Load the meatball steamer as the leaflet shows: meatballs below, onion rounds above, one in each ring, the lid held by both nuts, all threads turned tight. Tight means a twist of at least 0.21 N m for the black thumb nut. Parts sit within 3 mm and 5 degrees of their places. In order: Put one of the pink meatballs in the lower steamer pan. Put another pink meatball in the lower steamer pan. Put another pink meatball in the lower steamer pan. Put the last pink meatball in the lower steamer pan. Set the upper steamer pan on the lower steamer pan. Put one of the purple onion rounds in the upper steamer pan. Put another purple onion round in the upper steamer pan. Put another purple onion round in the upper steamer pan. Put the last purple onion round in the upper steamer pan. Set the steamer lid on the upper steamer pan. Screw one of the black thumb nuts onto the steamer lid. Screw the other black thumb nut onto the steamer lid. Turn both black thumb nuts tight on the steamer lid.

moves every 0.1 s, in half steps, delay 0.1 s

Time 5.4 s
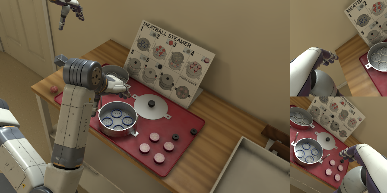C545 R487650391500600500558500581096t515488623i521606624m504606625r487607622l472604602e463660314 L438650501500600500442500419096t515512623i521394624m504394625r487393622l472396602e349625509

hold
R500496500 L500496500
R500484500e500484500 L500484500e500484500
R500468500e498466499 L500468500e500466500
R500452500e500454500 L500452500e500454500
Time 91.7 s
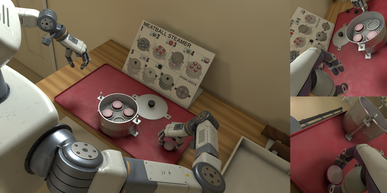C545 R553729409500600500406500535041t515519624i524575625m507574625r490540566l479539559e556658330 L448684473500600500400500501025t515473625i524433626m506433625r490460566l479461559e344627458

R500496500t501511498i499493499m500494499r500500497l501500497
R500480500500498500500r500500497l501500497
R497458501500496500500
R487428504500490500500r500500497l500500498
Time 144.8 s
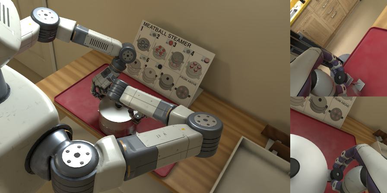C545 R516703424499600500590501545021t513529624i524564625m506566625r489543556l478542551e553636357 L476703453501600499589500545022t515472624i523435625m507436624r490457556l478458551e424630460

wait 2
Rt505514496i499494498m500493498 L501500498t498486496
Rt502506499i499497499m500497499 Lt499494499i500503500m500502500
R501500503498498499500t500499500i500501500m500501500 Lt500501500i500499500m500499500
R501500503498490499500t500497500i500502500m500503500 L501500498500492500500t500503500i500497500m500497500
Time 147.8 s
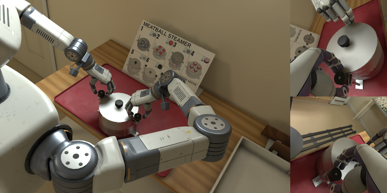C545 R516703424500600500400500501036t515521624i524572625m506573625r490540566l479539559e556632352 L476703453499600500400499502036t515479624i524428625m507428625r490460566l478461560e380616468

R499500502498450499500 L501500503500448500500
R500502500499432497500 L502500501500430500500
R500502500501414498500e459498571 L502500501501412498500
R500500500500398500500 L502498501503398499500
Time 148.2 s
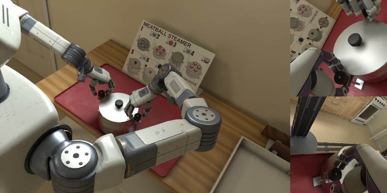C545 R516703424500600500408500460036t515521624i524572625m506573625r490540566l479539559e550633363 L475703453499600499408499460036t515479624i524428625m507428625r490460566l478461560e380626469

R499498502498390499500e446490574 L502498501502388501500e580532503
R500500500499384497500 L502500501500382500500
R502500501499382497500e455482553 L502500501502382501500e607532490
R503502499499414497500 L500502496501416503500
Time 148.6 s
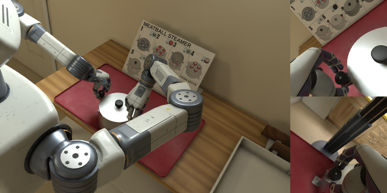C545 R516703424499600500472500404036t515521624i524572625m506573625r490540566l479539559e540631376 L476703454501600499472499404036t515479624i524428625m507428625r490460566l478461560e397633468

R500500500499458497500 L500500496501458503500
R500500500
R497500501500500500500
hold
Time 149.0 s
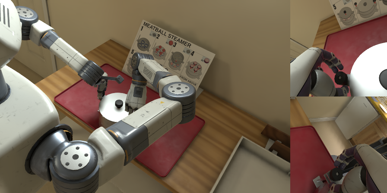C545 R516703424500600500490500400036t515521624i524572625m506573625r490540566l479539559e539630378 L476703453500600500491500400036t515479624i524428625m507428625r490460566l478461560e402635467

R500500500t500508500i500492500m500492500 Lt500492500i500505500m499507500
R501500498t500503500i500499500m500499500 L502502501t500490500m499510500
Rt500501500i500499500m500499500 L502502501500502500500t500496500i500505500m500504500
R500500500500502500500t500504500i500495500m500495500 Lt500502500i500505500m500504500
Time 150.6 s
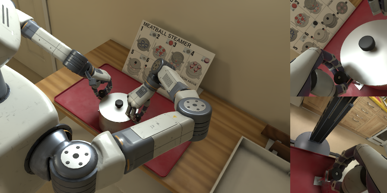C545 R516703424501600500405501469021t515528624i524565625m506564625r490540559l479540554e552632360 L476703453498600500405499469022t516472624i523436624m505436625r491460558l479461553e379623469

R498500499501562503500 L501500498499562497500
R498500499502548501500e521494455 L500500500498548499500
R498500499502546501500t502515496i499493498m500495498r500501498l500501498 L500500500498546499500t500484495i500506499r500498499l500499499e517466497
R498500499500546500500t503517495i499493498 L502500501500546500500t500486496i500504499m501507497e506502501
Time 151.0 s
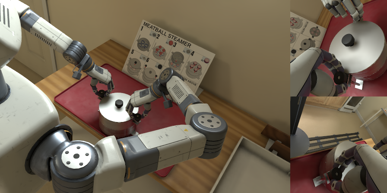C545 R516703424500600500400500508021t515528624i524565625m506564625r490541557l478541552e557632350 L476703453499600500400499508022t515472624i523436624m505436625r490459557l479460552e382613468

R498500499500550500500r500501499 L503502499500550500500t499488497m501506498l500499499e491548504
R497500501500554500500r500502499 L500502500500556500500t500485496r500499499
R497500501502556501500e514482460 L500500500498558499500t500483495i499504499m500507498l500499500
R497500501502556501500 L501500498498558499500t500482495
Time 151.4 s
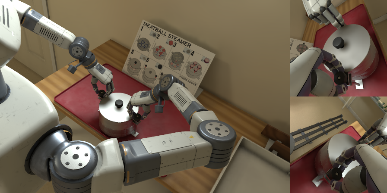C545 R516703423500600499408500539021t515527624i524564625m506564625r490543556l478541551e560629342 L476703453500600501408499538022t515473624i524436624m506436625r490457556l478459551e381623469

R497500501500556500500e507458477 L502500496498558499500i499505499e508530502
R499500502501556498500 L502500496498558499500e527540500
R499500502501556498500 L501500498500558500500
R499500502500556500500 L502500496499556502500
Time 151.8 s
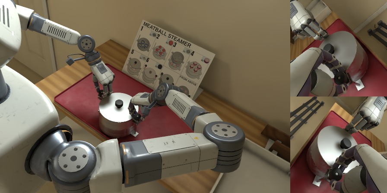C545 R516703423500600499430501571021t515527624i524564625m506564624r490543556l478541551e561620338 L476703453500600500429500571022t515473624i523437625m507436625r490457556l478458551e385630469

R499500502500552500500 L502500496499554502500
R497500501500548500500e495468506 L502500496499552502500e546508499
R497500501500546500500e504510488 L502502496500550500500
R496500503503546499500e511548479 L502500496500548500500
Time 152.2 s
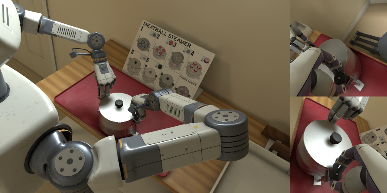C545 R516703423500600499460501592022t514527624i524564625m506564624r490543556l478541551e560614338 L476703453500600500460500592022t515473624i523437625m507436625r490457556l478458551e394633468

R498500504503548499500e511562479 L502500496500548500500
R498500504501558498500 L500502496499560502500
R498500504499576497500 L500502496501578503500
R498500504501594498500 L500500496501596503500e587498479
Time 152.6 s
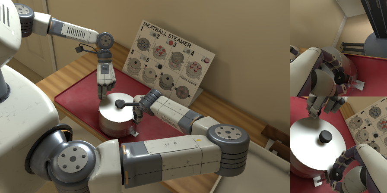C545 R516703423500600499496501600022t513527624i524564625m506564625r490543556l478542551e561626336 L476703453501600500496500600022t516473624i523437625m507437625r490457556l478458551e404634467

R500500504503608499500 L500500496502608501500
R500500504501616498500 L500500496500616500500e583490473
R500500504501618498500 L500502496499618502500
R498500504499610497500t506518495e456536594 L499500497501610503500e562484476
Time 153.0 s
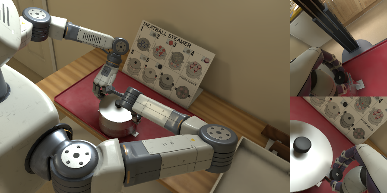C545 R516703423499600500566501575022t513527624i524564625m506564625r490543556l478541551e557635350 L476703453501600499566499576022t516473624i524436625m507436625r490457556l478458551e420632462

R498500504499568497500 L501500498501570503500
R498500504499526497500
hold
Lt497484495m499508496
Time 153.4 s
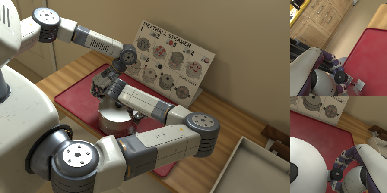C545 R516703423500600500590500543022t513528624i524564625m506565625r490543556l478541551e553638357 L476703453500600499590500543022t516472624i524435625m507436625r490457556l478458551e424631460

Rt506516496 Lm499508497
Rt503508498i499497499m500497499 Lt499493498i500503499m500504498
Rt500499500i500501500m500501500 L499500497502500501500t501500500i500499500m501500500
Rt500498500i500502500m500502500 Lt500502500i500498500m501498500
R500500504498498499500t500496500i500504500m500504500 L500500500502498501500t500504500i500496500m500495500
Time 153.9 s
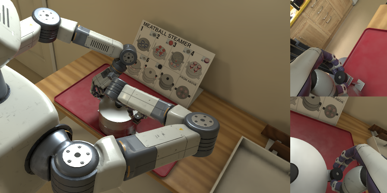C545 R516703424500600500590500543024t513527624i524566625m506566625r490543556l478541551e553638357 L476703453500600499590500543024t517474624i524434625m507435625r490457556l478458551e424630460

R501500503498468499500t501495500i500506500m500505500r500498502l500499502 L500500500502470501500t498505500i500493500m500492500r500501502l500501502
R502500501500426500500t502496500m500505500r500499504l500499503e531474440 L499500502500426500500t498505500i500495500m499494500r500501503e468512515
R504500497500394500500r500498507l501497504 L499500502500394500500t498502500r500502507l501502506
R502498496501382498500l501499505e538462405 L499500502500382500500r500500505l501501503e423512528
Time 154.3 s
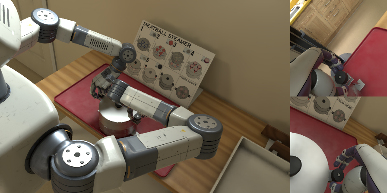C545 R516703424499600499572501570035t514522624i524572625m506572625r490542559l478540553e557634348 L476703453500600500571500570036t516479624i524428625m506428625r490458558l478459553e419633462

R502498496501386498500r500500504 L499500502500388500500r500501503
R501498498500394500500r500500502l500500503e519448442 L498498504500396500500r500500502l501501503e416502524
R502500501500406500500r500500502 L496500503500406500500r500500502
R504498502502422501500l500500502e501444489 L496500503498422499500r500500502
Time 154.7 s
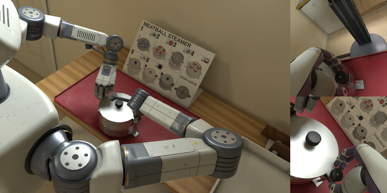C545 R516703423501600499503501600036t515522624i524572625m506573625r490541564l479539558e561624336 L476703453499600500503500600036t515479624i524428625m506427625r490459563l479461557e402633467

R502498501502438501500r500500502 L498500499498438499500r500500502l500500502e442496508
R502498501502446501500r500499501 L500500500500446500500
R504500502500450500500e494478515 L500498500501450498500r500501501
R504502500500448500500e502522501 L498502499501448498500
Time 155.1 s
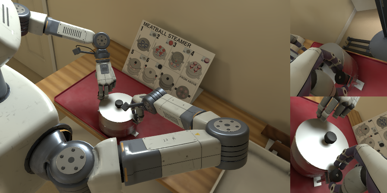C545 R516703424501600500460500592036t515521624i524572625m506573625r490540566l478539559e560616338 L476703453499600500460500592036t515479624i524428625m506427625r490459565l479461560e392633469

R502500501500444500500 L499500502500444500500
R500500500499440502500 L500500500500440500500
R500502500499438502500 L498502499500440500500e457478500
R497498501502440501500 L500500500501442498500e470460501
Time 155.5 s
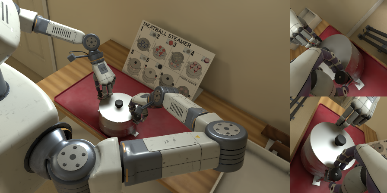C545 R517703424500600499425501566036t515521624i524572625m506573625r490540566l478539559e561626339 L476703453499600500424499565036t515479624i524428625m506427625r490460566l479461560e383629469

R498498499502442501500 L499500502500444500500
R500498500500444500500 L500498500500446500500e492446498
R500502500500446500500 L498500499500446500500
R499500502500448500500e485508542 L500498500500448500500
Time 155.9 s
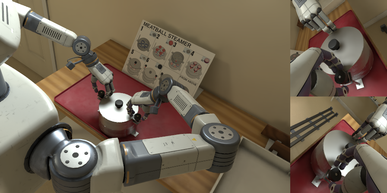C545 R516703424500600500407500536036t515521624i524572625m506573625r490540566l478539559e559632344 L476703453499600500407499536036t515479624i524428625m506427625r490460566l479461560e381619468

R502500501500450500500 L500498500500450500500e506462496
R502500501499452497500 L499500497500452500500e491506500
R500502500498452499500 L499502497500452500500e479544502
R497500501498452499500 L501500503501450498500
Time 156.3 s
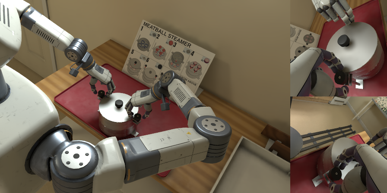C545 R516703424500600500400500501036t515521624i524572625m506573625r490540566l478539559e556632353 L476703453499600500400499502036t515479624i524428625m506427625r490460566l479461560e380617468

R499500502500448500500 L501500503500446500500
R500500500501430498500 L502500501500428500500
R501502498501412498500e459498571 L502500501500410500500
R500502500498396499500 L502498501503396499500
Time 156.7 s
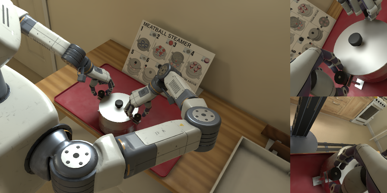C545 R516703424500600501413500451036t515521624i524572625m506573625r490540566l478539559e550633363 L476703453499600499413499451036t515479624i524428625m506427625r490460566l479461560e380627469

R499500502498388499500e446488575 L502498501503388499500e583536500
R499500502499384497500 L500500500500382500500
R502500501499384497500e457480550 L501500498502384501500e605534489
R501500498498420499500 L500502496501418503500
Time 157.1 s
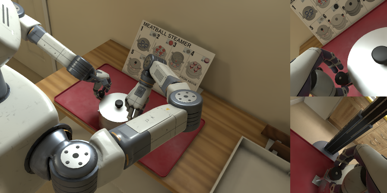C545 R516703424500600501465500406036t515521624i524572625m506573625r490540566l478539559e540631376 L476703454501600499465499406036t515479624i524428625m506427625r490460566l479461560e397635468

R500500500498464499500
R500500500501492498500
L500500500
R500500500
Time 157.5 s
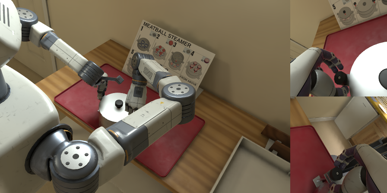C545 R516703424500600500490500400036t515521624i524572625m506573625r490540566l478539559e539630378 L476703453500600500490500401036t515479624i524428625m506427625r490460566l479461560e402637467

Rt500508500i500492500m500491500 Lt500490500i500508500m500509500
R501502498t500502500i500499500m500499500 Lt500497500i499500500m500501500
R499502497500502500500i500499500m500499500 Lt500498500i500501500m500502500
R499500497t500503500i500501500m500495500 Li500504500m500505500
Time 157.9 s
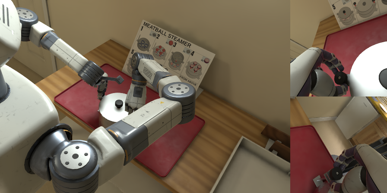C545 R516703424500600500490500400028t515525624i524569625m506569625r490540566l478539559e539630377 L476703453500600500490500401028t515474625i523431625m506431625r490460566l479461560e402636467

Rt500503500i500501500m500496500 Li500504500m500505500
R500500500500502500500m500495500 L499500502500502500500i500504500m500505500
Ri500499500m500499500 L500500500t500498499i500499500m500501499
R500500500500502500500t501505499i499496500m500497499r500500499l501500499 L500500500500502500500t501491498i500503499m500504498r500499499l500500499
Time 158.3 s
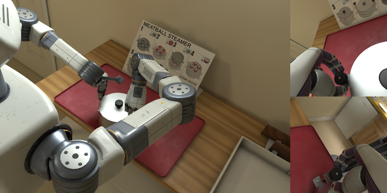C545 R516703424500600500489500401026t515527624i524570625m506565625r490540566l478539559e539630377 L476703453500600500489500401026t515475624i524435625m506435625r490460566l479461560e401636467

R500500500500518500500t501506499r500500497l501500497 L501500498500518500500t501484496i499506498m500506497r500500497l500500497
R500500500500560500500t501507499i500497500m500496499e517508480 L500500500500560500500t501483496i499507498m500508497l501500497e450476510
R500500500500598500500t501507498i500497499r500500497 L501500503500598500500m500508497r500500497
R501500498500616500500t501509498i500496499m500495498r500500497l500500498e547512443 L499500502500616500500t500487497i499505499r500500497l501499497e400462507
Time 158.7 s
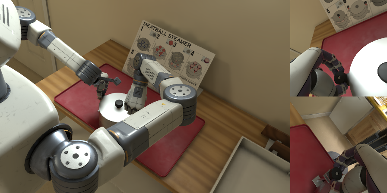C545 R516703424500600500463500407023t515528624i523567625m506565625r490540563l479539557e542632374 L476703453499600500463499407022t516472624i523436624m506436625r490460563l479461557e393633468

R501500498499618502500t501511498m500494498l500500498 L500500500500618500500t500485496i499505499
R500500500501614503500t502513497i499496499r500500497l500501498e554504422 L500500500498616499500r500500497l500500498e427458498
R500500500501606503500t503514496i499495498m500493497r500500497l501501498 L500502500498606499500r500500497l500500498
R498498499502584501500t503516495i499494498l500501498 L500500500499582497500l500500498e490438497
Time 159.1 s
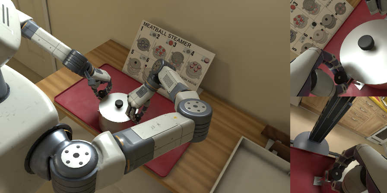C545 R516703424501600500405501469021t515529624i523566625m506564625r491540559l479540554e552633359 L476703453498600500404498470022t516472624i523436625m506436625r491460559l479460554e379624469

R498498499501564503500r499501498l500501498 L500500500499562497500
R498498499501552503500e521492459 L500500500498550499500r499499498l500499498
R498498499502548501500t502512497i499495499m500494498l500501498 L500500500498548499500t499490497i500503499m500505498
R497498501500548500500t501509497i500497499m500495498r500501499 L502500501500548500500e506500501
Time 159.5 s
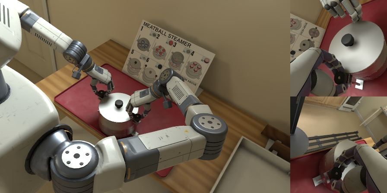C545 R516703424500600500400500506021t515529624i523566625m506564625r490541557l479541552e557632349 L476703453499600500400499505022t516472624i523436625m506436625r490460557l479460552e382614468

R497498501500552500500t501511497i499496499 L502500501500552500500r500498499l500499499
R497500501502556501500r500502499 L500500500500556500500t499488497
R497500501502556501500 L500500500498558499500t499486496i499504499m499506498
R497498501502556501500t502514496m499495498e511472465 L501500498498560499500t499484496i499505499m499507498r500499500
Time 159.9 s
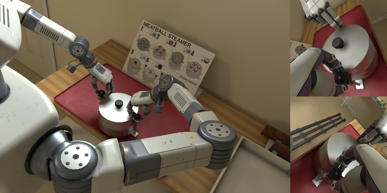C545 R516703424500600500411500546021t515528624i523566625m507563625r490542556l478542551e560630341 L476703453499600500411499545022t516473624i524436624m506436625r490458556l478458551e381623469

R499498502500556500500t502516496i500496499m499494498e506456479 L501500498498558499500e511530501
R499500502500558500500i500495499 L501500498498558499500
R499500502500556500500 L501500498500558500500
R499500502501556498500t503517495e494440508 L501500498500558500500
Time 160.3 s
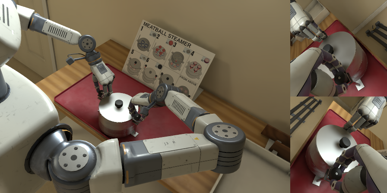C545 R516703423500600499433501574021t515528624i524565625m506563625r490543556l478542551e561621338 L476703453500600500432500573022t516473624i523437625m506436625r490457556l478458551e386629469

R499500502500552500500i499496499e494450508 L501500498499556502500
R496500503502550501500e499486497 L501500498499552502500
R496500503502548501500e507532481 L501500498499550502500
R496500503501548498500t503517495 L501500498500550500500
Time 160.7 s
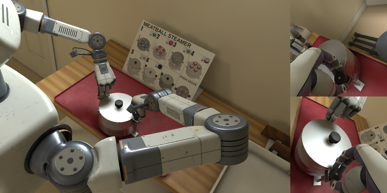C545 R516703423500600500467500594021t514528624i523565625m506563625r490543556l478542551e561618337 L476703453500600500467500594022t516473624i523437625m506436625r490457556l478458551e395632468

R498500504501554498500 L502500496500556500500
R498500504501572498500 L501500498500572500500e569504488
R498500504500588500500 L501500498501588503500t497484495
R500500504501604498500 L502500496501604503500e593496476
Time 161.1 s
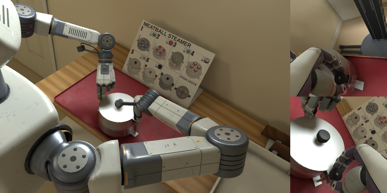C545 R516703423499600499515501599021t513528624i523565625m506563625r490543556l478542551e561627337 L476703453501600500514500599022t516473624i523436625m506436625r490457556l478458551e407633466

R499500506501612498500t506517495e476540578 L500500496502614501500
R499500506501618498500 L499500497500618500500
R499500506501616498500e456538599 L501500498501616503500e567486471
R498500504499586497500 L501500498501588503500
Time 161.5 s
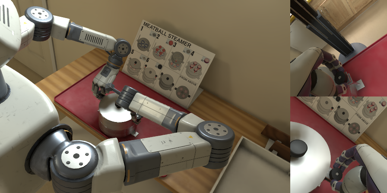C545 R516703423499600500575501567021t514528624i523565625m506563625r490543556l478542551e555635352 L476703453501600499574500567021t516472624i524436625m506436625r490457556l478458551e422631461

R498498504499542497500 L501500498501544503500
hold
Lt496486496i499506498
hold
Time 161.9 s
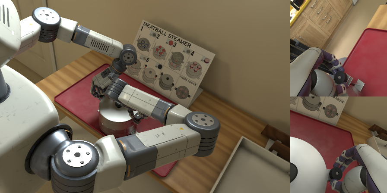C545 R516703423500600500590500543021t514529624i523566625m506564625r490543556l478542551e553637357 L476703453500600499590500543021t516472624i524436625m506436625r490457556l478458551e425630460

Rt503510498i500496499m500495498 Lt497491498i500504499m500505498
Rt501502500i500499500m500499500 Lt500498500i500501500m500501500
Rt500498500i500502500m500501500 Lt501501500i500498500m500499500
Rt500497500i500504500m500504500 L501500498500498500500t500503500i500496500m500496500
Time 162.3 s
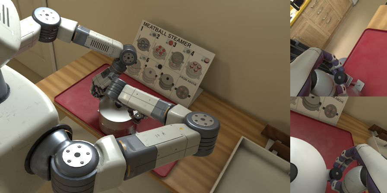C545 R516703423500600500590500543022t514528624i523567625m505565625r490543556l478542551e553637357 L476703453500600499590500543023t516473624i524435625m506435625r490457556l478458551e425630460

R501500503500484500500t500495500i500505500m500507500r500500501l500500501 L501500498500484500500t499505500i500494500m500493500r500500501l500500501
R501500503498442499500t501494500m501507500r500500503l500499504e525480456 L500500500502444501500t499506500i500494500r500500503l500501504
R503500499499404497500t501496500r500499503l501497504 L499500502502404501500t499503500r500501504l501503504e454510519
R503500499501386498500m501501500r500498506l500499504 L499500502500386500500r500502507l500501504
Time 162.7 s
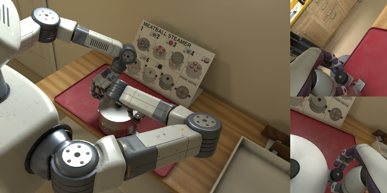C545 R516703424500600500577501564034t515523624i523572625m506572625r490542558l478541553e557634350 L476703453500600500577500564035t515478624i524429625m506428626r490457558l478459553e420632462

R503500499500384500500r500498505e531464413 L499500502500386500500l500500503
R503500499500392500500r500500504l500500502 L497500501500392500500r500500503l500500503
R502500501500400500500r500500502e512442463 L496498503500400500500r500500502e412498522
R502500501502416501500r500500502l500500502 L496500503498416499500r500500502l500500502
